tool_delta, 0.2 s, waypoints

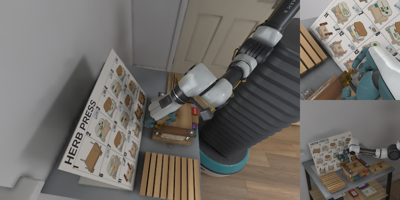R 72 492 248, 4 100 -4, -96 3 -26, 28, tips 16 17 107, 16 76 108, 7 45 63, -10 42 56, -22 41 51. Base. Camera 608, 6 80 59, 100 -8 0

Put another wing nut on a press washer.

R500500500500500500501t500500500i500500500m500498507r500498505l501497504 B500500500
